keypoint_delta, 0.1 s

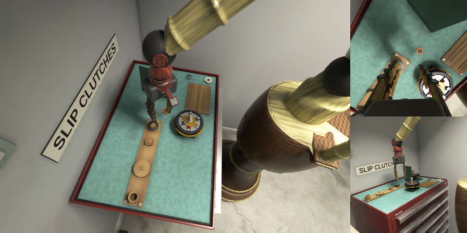R -14 528 335, 1 100 0, 86 -1 51, 54. Camera 609, 7 85 52, 100 -8 0

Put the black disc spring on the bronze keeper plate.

R475516478499500500499501500
